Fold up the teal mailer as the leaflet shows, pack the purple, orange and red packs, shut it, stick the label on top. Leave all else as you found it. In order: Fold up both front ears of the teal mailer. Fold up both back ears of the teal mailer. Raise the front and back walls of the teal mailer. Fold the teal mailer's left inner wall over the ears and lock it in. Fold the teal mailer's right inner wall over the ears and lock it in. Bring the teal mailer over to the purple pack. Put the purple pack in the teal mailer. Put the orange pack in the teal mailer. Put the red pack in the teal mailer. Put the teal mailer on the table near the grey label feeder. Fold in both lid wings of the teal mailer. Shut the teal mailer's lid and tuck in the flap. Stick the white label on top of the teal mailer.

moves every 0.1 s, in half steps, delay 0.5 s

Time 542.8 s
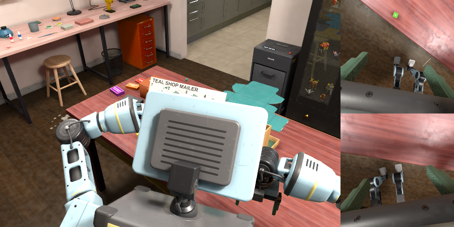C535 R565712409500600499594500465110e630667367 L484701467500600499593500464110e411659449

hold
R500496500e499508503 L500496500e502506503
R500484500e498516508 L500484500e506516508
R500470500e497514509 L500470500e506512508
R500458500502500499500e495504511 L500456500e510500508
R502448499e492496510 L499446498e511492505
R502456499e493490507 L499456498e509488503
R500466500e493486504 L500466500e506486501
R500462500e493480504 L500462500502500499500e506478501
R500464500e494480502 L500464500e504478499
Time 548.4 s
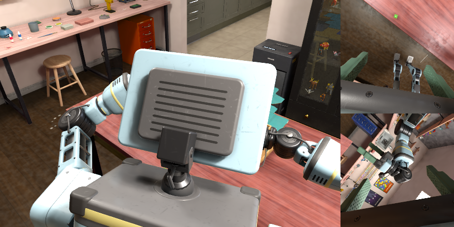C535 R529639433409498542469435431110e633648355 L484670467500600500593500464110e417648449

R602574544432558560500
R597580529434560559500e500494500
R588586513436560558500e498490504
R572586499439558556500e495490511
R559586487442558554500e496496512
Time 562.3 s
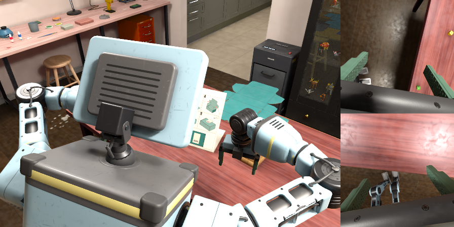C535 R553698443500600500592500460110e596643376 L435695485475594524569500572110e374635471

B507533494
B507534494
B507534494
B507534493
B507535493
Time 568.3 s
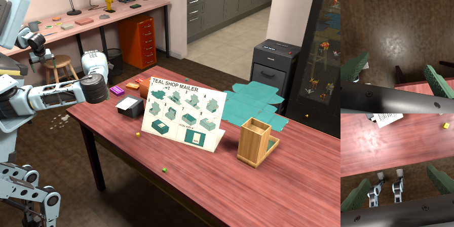C535 R401698579500600500575500433110e421643503 L302695656484594530588500548110e239635661

B504520496
B504519496
B504517497
B503516497
B503515497
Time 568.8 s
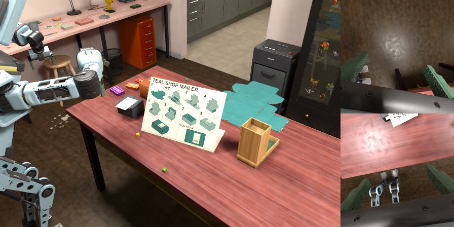C535 R394698588500600500574500432110e413643511 L296695666484594531589500546110e233635672

B503514497
B503513498
B502512498
B502511498
B502510498
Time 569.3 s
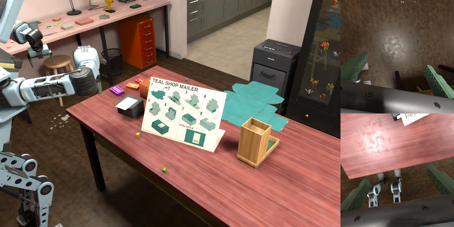C535 R389698594500600500573500431110e406643517 L292695674484594531589500545110e229635681

B502509499
B502507499
B501506499
B501505499
B501504499
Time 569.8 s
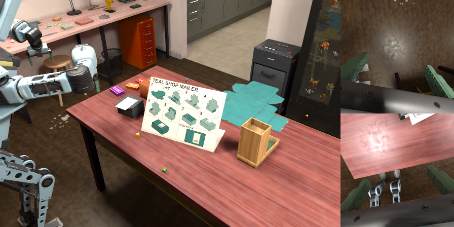C535 R385698599500600500572500431110e402643522 L289695679485594531590500544110e226635687

hold
B500501500
B500501499
B500503496
B500506492
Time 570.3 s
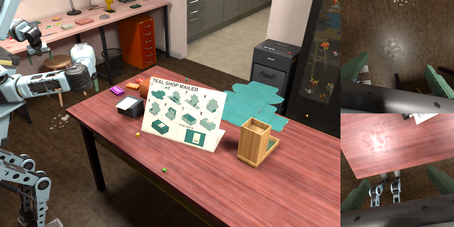C535 R384698601500600500572500430110e400643524 L288695682485594531590500544110e225635691

B500509487
B500512483
B500516479
B500519475
B501521470
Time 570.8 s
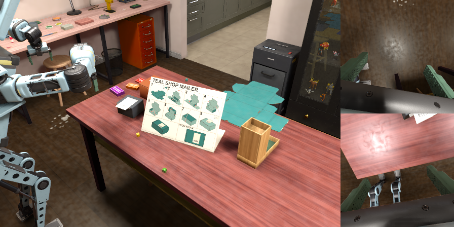C535 R383698601500600500571500430110e399643525 L288695682485594531590500543110e225635692

B501523467
B501526463
B501529460
B501531457
B501532455
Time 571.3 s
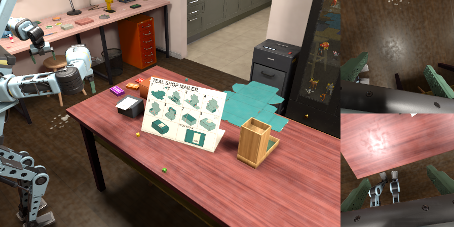C535 R381698597500600500565500424110e391643520 L292695686488594532593500536110e229635699

B502534452
B502535450
B502537448
B502538447
B502539446
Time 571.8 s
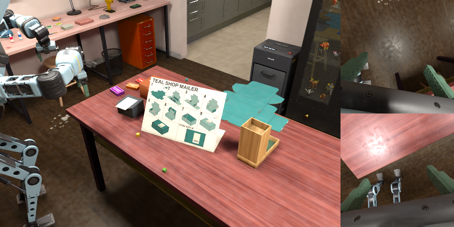C535 R376698590500600500553500415110e375643513 L301695691493594534598500521110e241635713

B502539446
B502539445
B502539445
B502538446
B502538447
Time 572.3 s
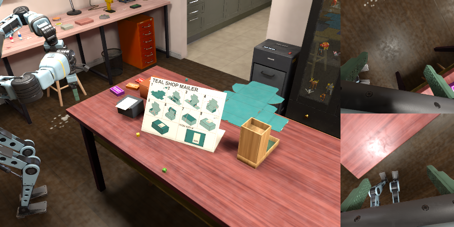C535 R368698582500600500536500407110e352643506 L314695696499594534600500502110e259635729

B502537448
B501536449
B501535451
B501533454
B502531457
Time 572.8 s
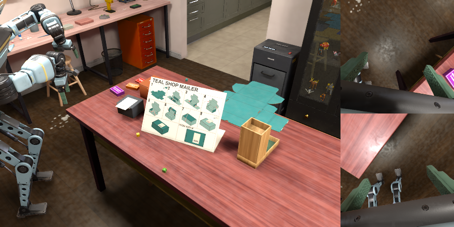C535 R357698576500600500516500401110e327643505 L329695698506594534598500481110e281635742

B501529459
B501526462
B501524465
B501522470
B500519474
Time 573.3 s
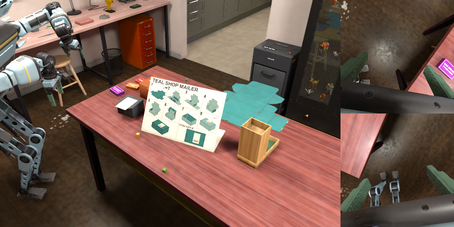C535 R347698572500600500497500400110e303643508 L342695697513594532593500463110e304635749

B500516478
B500513482
B500510486
B500507490
hold
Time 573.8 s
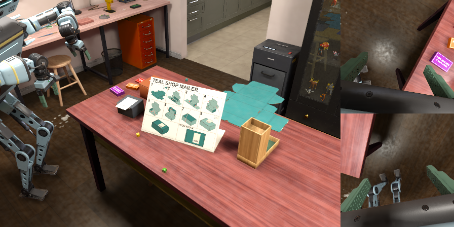C535 R340698570500600500484500401110e287643513 L351695695517594530587500451110e321635752

hold
hold
hold
hold
hold
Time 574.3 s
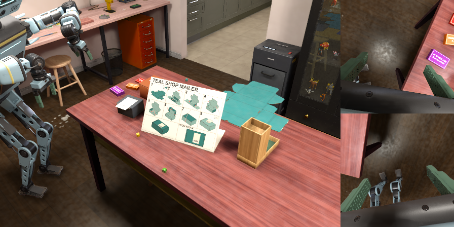C535 R337698570500600500478500402110e280643516 L355695694518594529584500446110e329635752

L508502487497526507500
L515504475494554516500
L519506470494564519500
L519508470492564517500
L517506472491564518500e503506501
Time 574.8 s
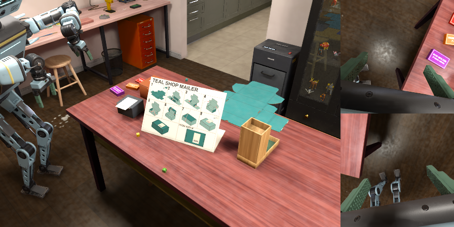C535 R337698570500600500478500402110e280643516 L355695694518594529585500447110e329635752

L517506472492564520500e505504494
L519506470494564519500e507506493
L519506470492564517500e509510489
L519504470492564517500e512510485
L515506473492560517500e514510478
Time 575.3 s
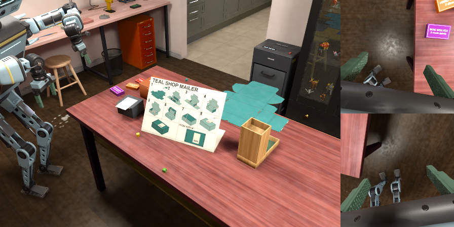C535 R337698570500600500478500402110e280643516 L359697687516598515548505412110e330637753

L509504484495538511500
L504500495
L500502500
hold
hold
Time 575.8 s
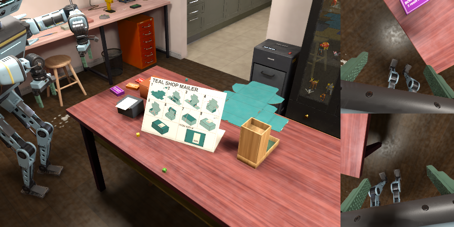C535 R336698570500600500478500402110e280643516 L363698679503600501489502401110e332639750

B500502496
B501507490
B502513483
B502518476
B502523470
B503527464
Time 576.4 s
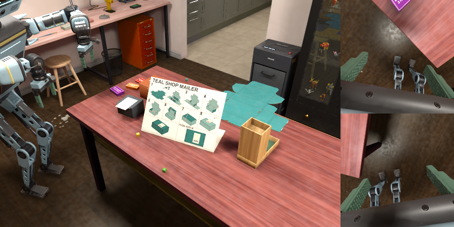C535 R337698570500600500478500402110e280643516 L364698678500600500478500402110e333640748

B504530460
B505532457
B505534454
B505536452
B505536451
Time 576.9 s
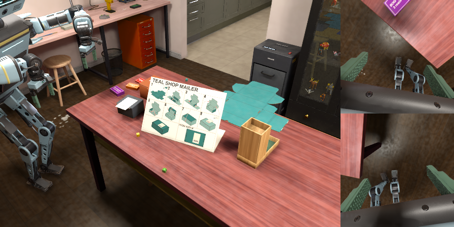C535 R333698570500600500471500404110e272643520 L369698675500600500471500404110e342640747

B505536451
B505534454
B505532456
B504530460
B503526465
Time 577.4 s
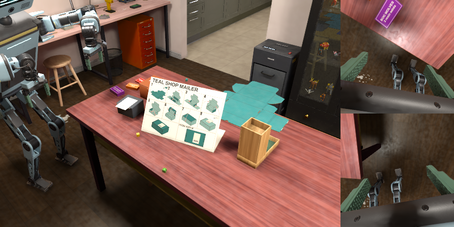C535 R325698571500600500456500410110e257643532 L378698669500600500456500410110e364640744

B503522470
B502517476
B501512483
B501508490
hold
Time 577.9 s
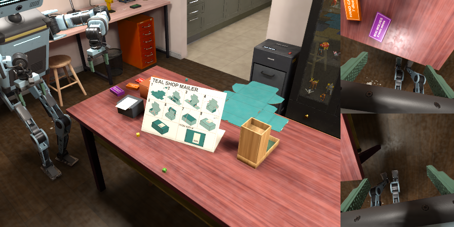C535 R318698573500600500441500419110e244643546 L386698660500600500441500419110e386640737

B500501500
B500502500
B500505500
B500508500
B500509500
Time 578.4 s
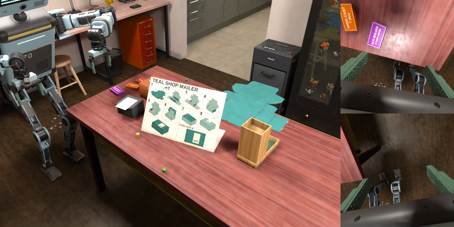C535 R314698574500600500435500424110e238643554 L390698656500600500435500424110e395640732

B500511500
B500513500
B500515499
B500516499
B500518500
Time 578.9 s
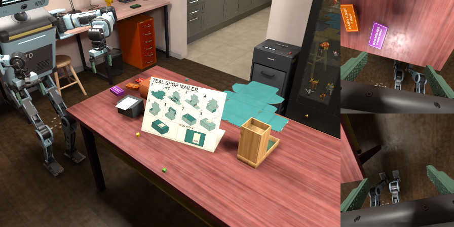C535 R315698576500600500435500424110e240643555 L391698657500600500435500424110e397640734

B500520500
B500521500
B500523500
B500525500
B500526499
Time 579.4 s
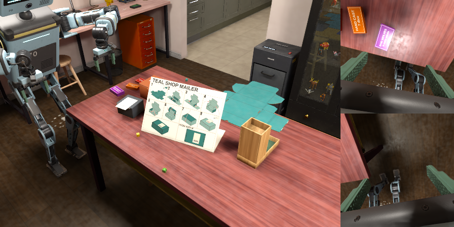C535 R320698581500600500434500424110e244643561 L396698663500600500434500425110e401640739

B500527499
B500529500
B500530500
B500531500
B500533499
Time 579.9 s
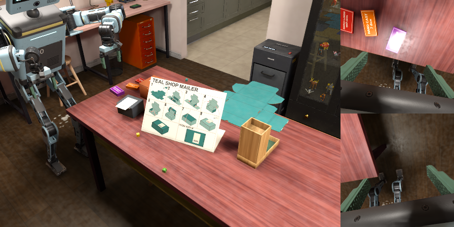C535 R328698590500600500435500424110e252643570 L403698672500600500434500425110e409640748

B500534499
B500535500
B501536500
B501537499
B500537499
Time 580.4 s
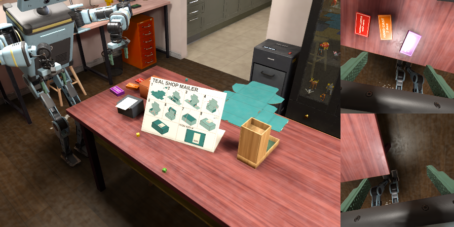C535 R338698602500600500434500425110e262643582 L414698684500600500434500425110e420640760

B500537500
B500539500
B500540499
B500540499
B500540500
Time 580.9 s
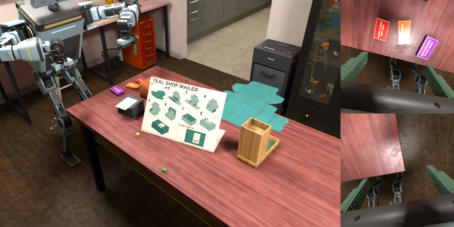C535 R351698617500600500434500425110e275643597 L427698698500600500434500425110e433640774

B500540500
B500540499
B500541499
B500541500
B501541500
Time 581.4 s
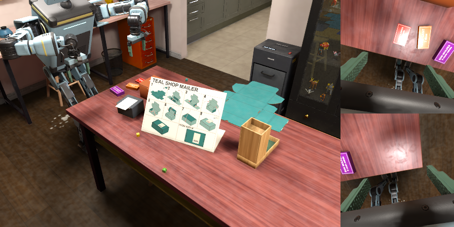C535 R365698633500600500434500425110e289643613 L441698714500600500434500425110e447640790

B501540499
B500540499
B500539500
B500539500
B500538499
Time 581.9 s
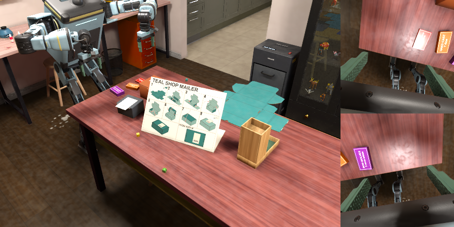C535 R379698649500600500434500425110e303643630 L455698730500600500434500425110e462640807

B500538499
B500537500
B500536500
B500535499
B500535499
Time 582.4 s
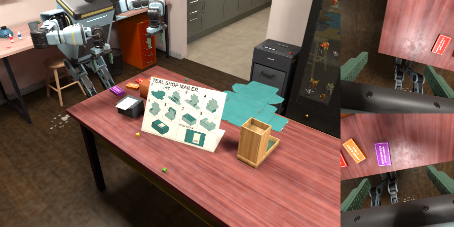C535 R393698665500600500434500425110e318643646 L470698746500600500434500425110e476640823

B500534500
B500532500
B501531500
B501530499
B500528499
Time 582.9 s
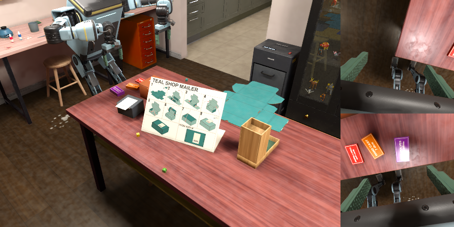C535 R406698680500600500434500425110e331643661 L483698761500600500434500425110e490640837

B500527500
B500526500
B500524500
B500522500
B500521500
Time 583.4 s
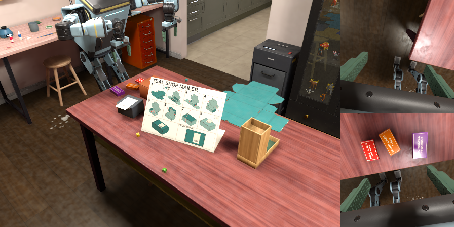C535 R418698693500600500434500425110e342643674 L495698774500600500433500425110e502640850

B500519499
B500517499
B500515500
B500514500
B500512500
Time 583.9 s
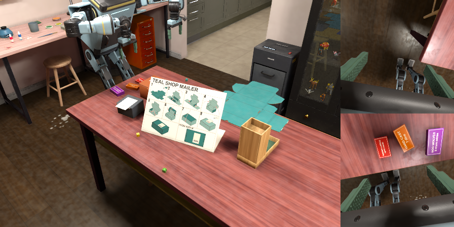C535 R427698704500600500433500425110e351643684 L504698784500600500433500425110e511640860

B500510500
B500508500
B500507500
B500505500
hold
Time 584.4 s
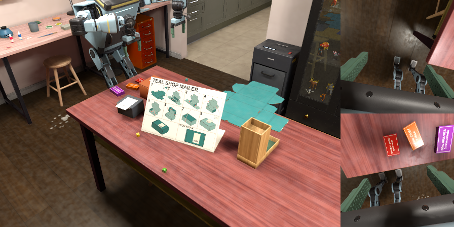C535 R433698710500600500433500425110e357643691 L510698791500600500433500426110e517640867

hold
B500502498
B500504495
B500506492
B500508490
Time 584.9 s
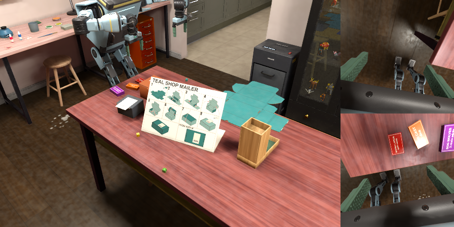C535 R436698714500600500433500425110e360643694 L513698794500600500433500426110e520640870

B501510488
B501512485
B501514482
B500516480
B500518477
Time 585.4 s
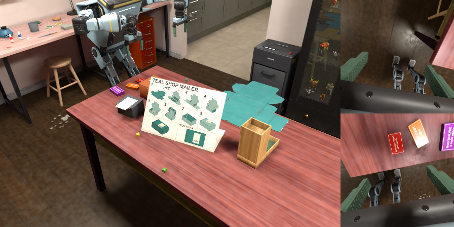C535 R435698714500600500432500426110e359643696 L513698793500600500432500426110e521640870

B501519475
B501521473
B501523471
B501525468
B502527466
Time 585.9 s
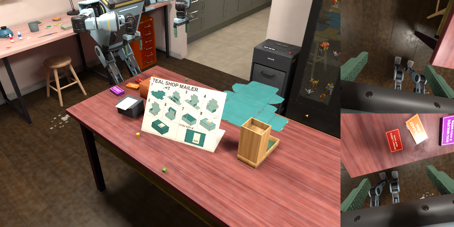C535 R433698716500600500428500431110e356643703 L516698790500600500428500431110e528640866

B502528464
B502530462
B502531460
B502532458
B502533457
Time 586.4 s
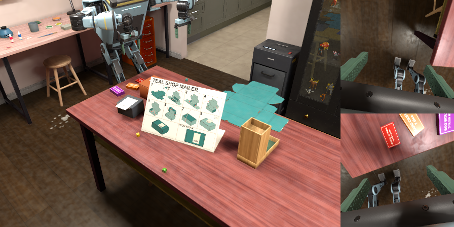C535 R428698720500600500421500439110e350643715 L519698785500600500421500439110e539640859

B502535456
B502536454
B502537453
B502538452
B502538451
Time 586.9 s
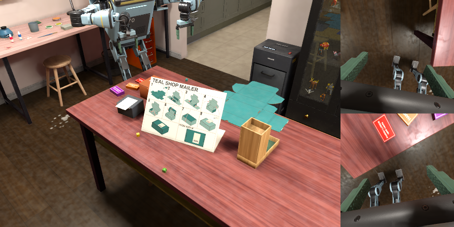C535 R423698726500600500413500451110e345643732 L522698777500600500413500451110e553640847

B503538450
B503539450
B503540449
B503540449
B502540449
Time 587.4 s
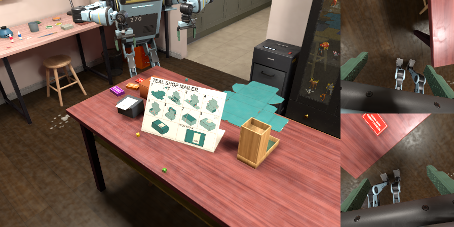C535 R418698734500600500406500467110e343643754 L524698767500600500406500467110e568640830

B502540449
B503540448
B503541448
B503540449
B503540449
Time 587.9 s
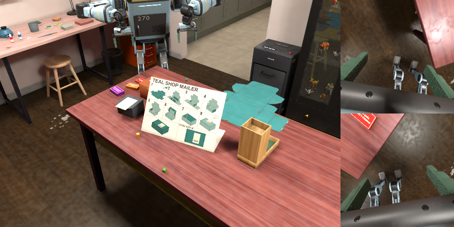C535 R414698743500600500401500486110e344643777 L525698755500600500401500486110e579640809

B502539450
B502539451
B503538451
B503537452
B502536454
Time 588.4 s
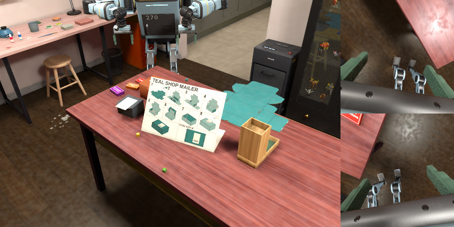C535 R413698754500600500400500505110e350643801 L523698744500600500400500505110e587640786

B502535456
B502534457
B502533458
B502531459
B502530460
